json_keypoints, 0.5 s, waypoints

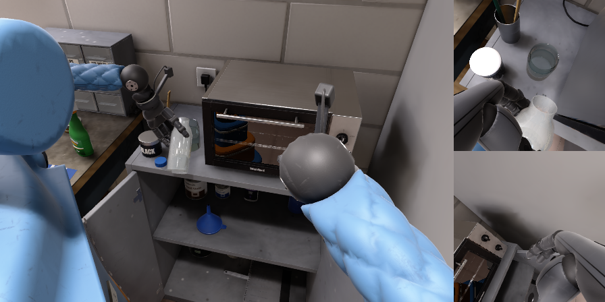R 483 -63 1234, 20 81 -55, 77 -48 -43, 86, tips 17 -2 124, 28 98 125, 6 101 125, -17 99 121. L 441 410 1044, 43 -61 -67, 2 -73 68, 55, tips 17 -7 124, 26 -77 125, 6 -79 125, -15 -75 121. Camera 154 -334 1574, 41 69 -60, 86 -52 0
{"right": {"points": [459.1, -160.0, 1300.3, 442.1, -37.5, 1256.6, 523.3, -87.8, 1211.6], "thumb": [17.1, -2.5, 124.3], "index": [28.3, 98.1, 125.1], "middle": [5.6, 101.3, 124.6], "ring": [-17.3, 99.1, 121.1]}, "left": {"points": [389.6, 482.7, 1124.2, 441.7, 382.4, 1069.3, 440.4, 437.3, 1018.6], "thumb": [16.9, -6.7, 123.6], "index": [26.3, -77.3, 124.8], "middle": [5.6, -78.6, 124.9], "ring": [-15.1, -74.8, 120.7]}}

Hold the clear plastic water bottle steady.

{"right": {"points": [497.3, -163.2, 1127.5, 435.2, -48.2, 1112.6, 539.2, -46.5, 1083.5], "thumb": [17.1, -5.5, 123.3], "index": [28.3, 99.1, 124.1], "middle": [5.6, 99.8, 124.6], "ring": [-17.6, 98.7, 121.2]}, "left": {"points": [399.3, 345.3, 1082.5, 439.2, 250.3, 1014.0, 460.5, 298.9, 985.4], "thumb": [18.8, -36.7, 119.7], "index": [25.3, -60.6, 121.8], "middle": [5.6, -67.9, 122.6], "ring": [-15.1, -71.1, 120.0]}}
